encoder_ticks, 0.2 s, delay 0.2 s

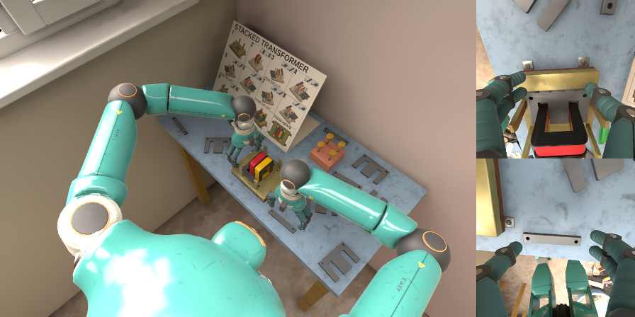R joints 75 36 -70 110 -104 92 4, 362 -39 54, -2 0 -100, -11 -99 0, 91, tips 0 -54 145, 12 53 146, -12 54 146. L joints 87 53 -87 92 -89 73 33, 487 173 57, 0 0 -100, 92 -40 0, 78, tips 0 48 146, 12 -47 147, -12 -47 147. Torso joints 485. Base. Camera 11 -130 916, 44 31 -84, 51 -86 -6
2905,2458,1253,3299,864,3090,2090,91,0,-54,145,12,53,146,-12,54,146,3039,2649,1062,3098,1035,2883,2429,78,0,48,146,12,-47,147,-12,-47,147,485,0,0,2048

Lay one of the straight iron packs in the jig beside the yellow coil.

2907,2451,1252,3297,859,3088,2090,91,0,-55,145,12,54,147,-12,54,146,3031,2707,1070,3097,1048,2892,2224,91,0,55,145,12,-53,147,-12,-54,147,485,0,0,2048
